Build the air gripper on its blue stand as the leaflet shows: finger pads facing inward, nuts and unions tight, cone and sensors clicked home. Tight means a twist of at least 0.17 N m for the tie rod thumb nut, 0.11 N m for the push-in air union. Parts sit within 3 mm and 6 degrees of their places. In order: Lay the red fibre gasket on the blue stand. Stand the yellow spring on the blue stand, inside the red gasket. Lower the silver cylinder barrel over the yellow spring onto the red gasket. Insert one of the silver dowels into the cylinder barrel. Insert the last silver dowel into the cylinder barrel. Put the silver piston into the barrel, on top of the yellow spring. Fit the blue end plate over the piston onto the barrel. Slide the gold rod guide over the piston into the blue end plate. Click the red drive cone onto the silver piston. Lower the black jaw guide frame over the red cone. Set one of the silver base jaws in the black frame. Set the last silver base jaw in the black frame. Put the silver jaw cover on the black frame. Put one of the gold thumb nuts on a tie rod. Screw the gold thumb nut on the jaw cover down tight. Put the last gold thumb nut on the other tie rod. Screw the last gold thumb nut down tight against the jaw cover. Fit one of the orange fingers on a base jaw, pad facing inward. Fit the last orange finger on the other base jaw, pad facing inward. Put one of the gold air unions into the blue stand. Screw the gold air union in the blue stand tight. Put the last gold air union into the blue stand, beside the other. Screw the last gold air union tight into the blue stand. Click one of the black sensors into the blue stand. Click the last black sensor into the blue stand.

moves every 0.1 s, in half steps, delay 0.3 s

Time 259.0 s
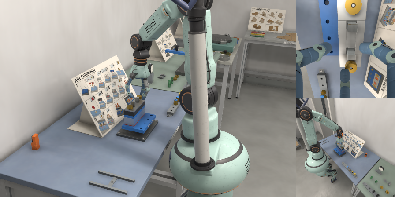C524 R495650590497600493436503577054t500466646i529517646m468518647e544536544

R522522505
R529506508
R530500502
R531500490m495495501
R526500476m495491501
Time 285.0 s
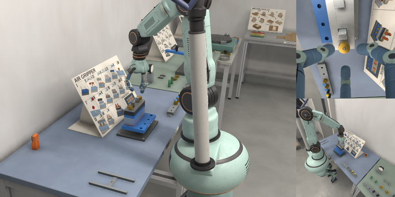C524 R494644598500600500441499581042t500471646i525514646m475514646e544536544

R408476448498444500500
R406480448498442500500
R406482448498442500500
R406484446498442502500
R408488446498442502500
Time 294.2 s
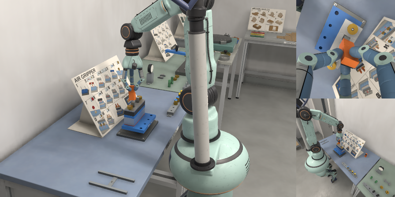C524 R488637582503599486407508536014t500487646i515507646m486508646e546536543

R502508498
R504504494t501506497i482494491
R503504492504500502500
R503504492510500503500
R503504490515500507500
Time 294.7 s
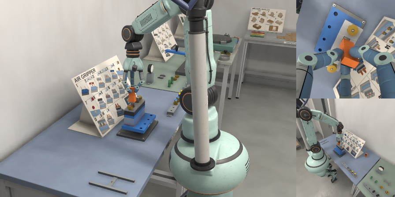C524 R489640582502599486408507538014t500487646i515507646m486508646e546536543

R505506490517500509500
R505508490519500509500
R502508494514500505500
R500510496
R500512498
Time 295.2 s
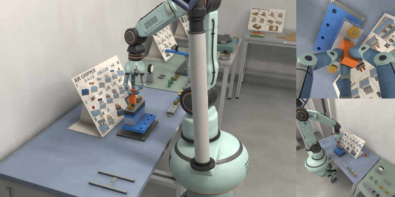C524 R490641580497600497408498539014t500487646i515507646m486508646e552535539

R500512500t501506497i482495491
R500510500t501506497
R500510500t501506497
R500508500t501506497
Rt501506497
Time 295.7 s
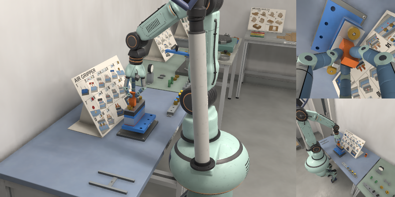C524 R490644579495600502408495539014t500487646i515507646m486508646e554535538

Rt501506497
Rt501506498
Rt501505497i484494492m516494491
Rt501503499i492498497m508497497
Rt500500499i500501500m500501500
Rt500498500i502501500m498502500
Rt500496500i503502500m497502500
Rt500489501i507505500m493505500
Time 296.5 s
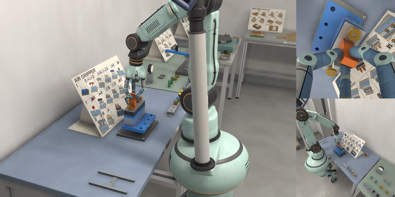C524 R490645579495600502408495539015t500486646i515507646m486507646e553535539

Ri507505500m493505500
Ri504503500m495503500
hold
Rt500499500
hold
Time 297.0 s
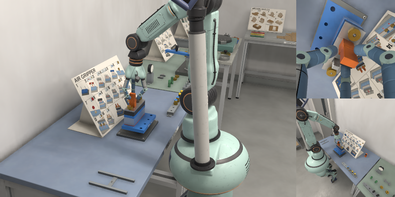C524 R490646579495600501408495539034t500476646i522512646m479512646e553535539

hold
R500486500
R500470500t500497500i502502500m497502500
R500460498
R500460502m498501500
R501468518500492500500
R503482540500482500500
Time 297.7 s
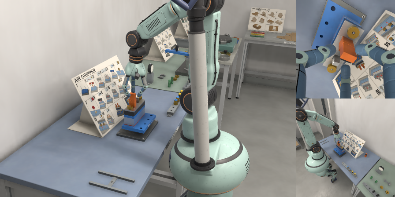C524 R490641579495600502408495539039t500473646i524513647m476514647e554535537

R505496568500468498500
R506506594502454498500
R507514606502448498500
R509518608504448498500
R509522610504446498500
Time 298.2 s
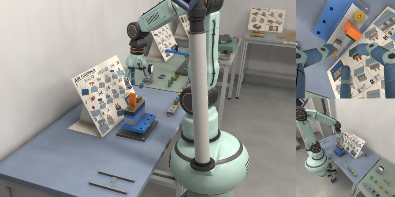C524 R491636590495600501402495521042t500471646i525514647m475514647e553535537

R509522606504448498500
R506520588502458498500
R505516568502466498500
R504512556504472500500
R504512556504472500500
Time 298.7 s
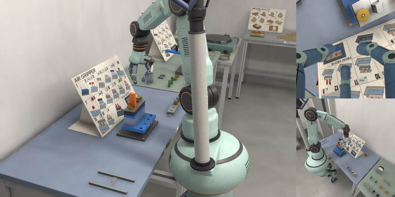C524 R493641619497600500404497473042t500471646i525514647m475514647e538538553

R505518574502464498500
R504522594500456498500
R505526606500452500500
R503528606502450500500
R501528606504450500500
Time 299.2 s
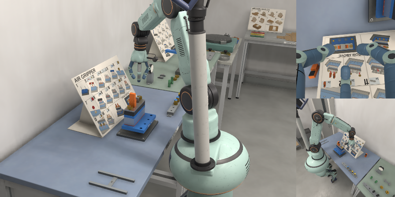C524 R494645637498600500417499444042t500471646i525514647m475514647e532542567

R497528606502450498500
R490528597502458498500
R483528581502468500500
R482522553502480500500
R478518532
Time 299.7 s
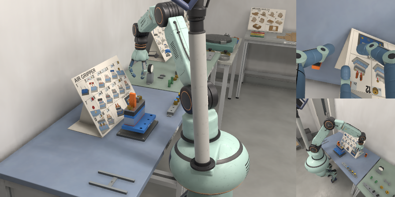C524 R494652666500600499451499413042t500471646i525514647m475514647e526556590

R464518528
R448524534
R442524538
R446522536
R456516529
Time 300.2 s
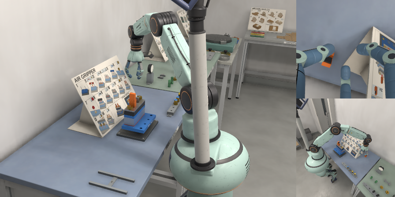C524 R487657679501600499462500408042t500471646i525514647m475514647e521569603

R461516523
R462526525
R462538525
R475536516
R490524505
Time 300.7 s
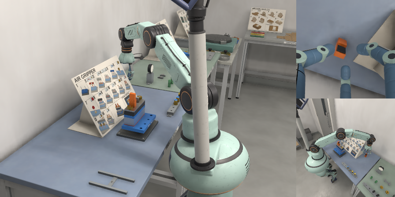C524 R474663687501600500462500408042t500471646i525514647m475514647e514585611

R500512500
hold
hold
hold
R498504500500494502500
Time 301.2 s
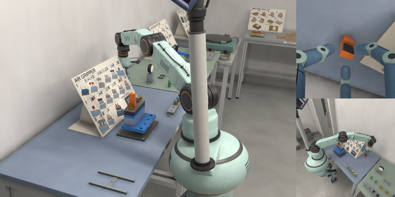C524 R469670689501600500462500408042t500471646i525514647m475514647e511596615

R494510500500488502500
R494520500500488500500
R496528500500492500500
R498528500
R500522500
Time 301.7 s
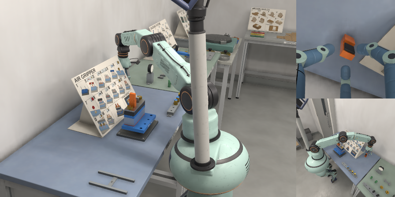C524 R469671690500600500467500406042t500471646i525514647m475514647e511596615

R500512500
hold
hold
R500500500t500505500i496498500m504498500
hold
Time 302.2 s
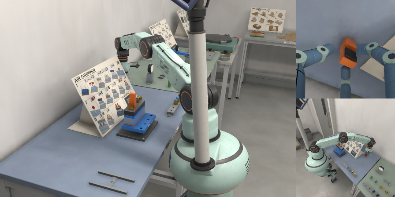C524 R468676690500600500469500405042t500471646i525514647m475514647e510599616

Rt500505500i496497500m504498500
Rt500505500i496497500m504498500
Rt500505500i496497500m504498500
Rt500505500i496498500m504497500
Rt500505500i495498500m504497500
Rt500505500i495498500m504497500
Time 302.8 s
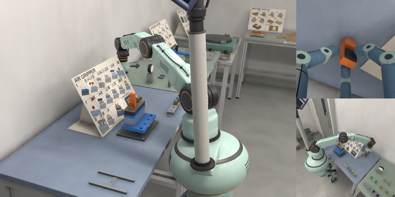C524 R468677690500600500469500405031t500478646i520512647m479512647e510599616

Rt500505500i495497500m505498500
Rt500505500i500500499m501500500
Rt500502499i495497498m505498498
Rt500506496i489494494m510494494
Rt500509494i483491491m516491491
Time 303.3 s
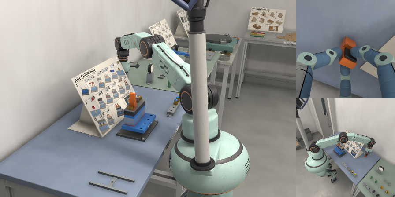C524 R468676690500600500469500405018t500485647i515509647m484509647e510599616

Rt500510495m516492491
hold
Rt500508496
hold
Ri484493492
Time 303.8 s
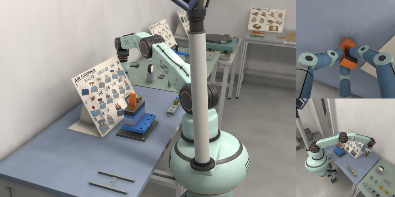C524 R468677690500600500469500405013t500488645i514507646m485507646e510599616

hold
R500498500
R500490500
R502482498
R510470495i484494492m517494492
R518462495500502500500
R524468492500506500500
R529482488500508498500
R535484482502514498500
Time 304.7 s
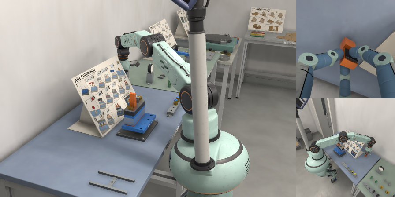C524 R469673689500600500469500405013t500488645i514507646m485507646e511596615

R540480471502524498500
R551472453502540498500
R558466438502552498500
R548468443504550496500
R535476454502540496500i483495491m517495491
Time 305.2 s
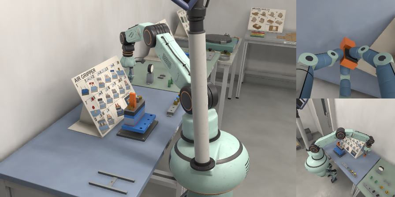C524 R478667685500600501458501409013t500488645i514507646m485507646e515582610

R524482466502530498500
R520484471502526498500
R523476454502534498500
R528468432502544498500
R526460414504548498500
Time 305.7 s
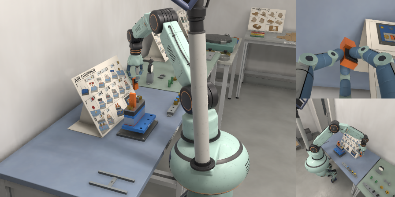C524 R489660672503600504426504433013t500488645i514508646m485507646e521564597

R520460406504548498500
R511460401504544498500
R505462401502540500500
R502464404502536500500
R498466408502530498500
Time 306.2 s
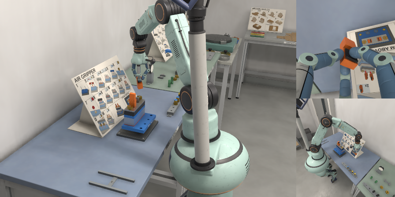C524 R496651653505600506406507467013t500488645i514508646m485507646e526550580

R495474426502522498500
R494480444500516500500t500506497m518495491
R495484452500514500500
R495482450500514500500
R491476430500518500500
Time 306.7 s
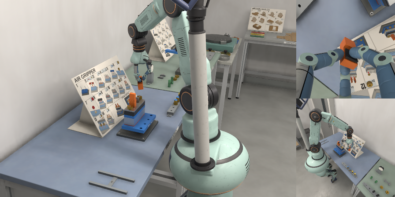C524 R496643628508599508400508498013t500488645i514508646m485507646e534540560

R490472412502524500500
R489472400504526500500
R491476400502526500500
R493490418502522500500
R494502438500518500500
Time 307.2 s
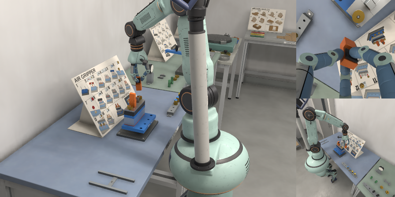C524 R495637611509599508401507515013t500488645i514508646m485508646e541537548

R496510466
R497512488
R498512498
R500508500
R500502500500502500500
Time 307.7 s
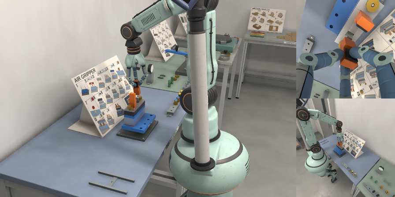C524 R493635592510599509406507532013t500488645i514508646m485508646e549535540

hold
hold
Rt500505498i482496491
R500500500
R500504502500498502500m518496491
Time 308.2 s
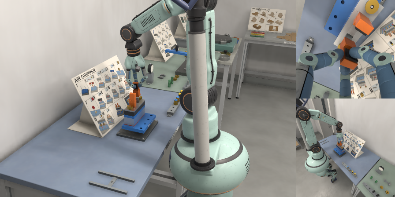C524 R493637591510599508406507533013t500488645i514508646m485508646e549535541

R498508502
R498510502498500502500
R498510502
R502508502
R506506502
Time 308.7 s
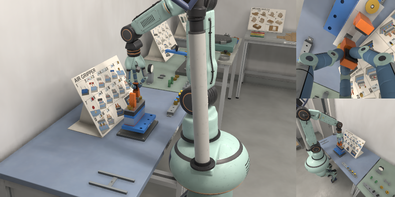C524 R493638592509599508406506532014t500488645i514508646m485508646e548535541

R510506503498500504500
R510508503497500510500t500504498m519496490
R498498498502500498500
hold
hold
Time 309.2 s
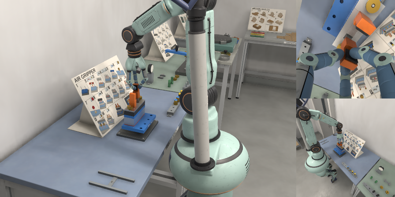C524 R493639592507599507406505532013t500489645i513509646m485508646e548535541

hold
R502500500
hold
hold
R500494498
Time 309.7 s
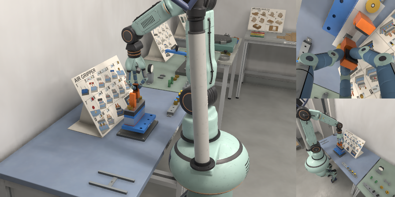C524 R493639592508599508406505533014t500489645i513509646m485508646e548535541

R500490498m520496490
R498490498500500498500
R496492498
hold
hold
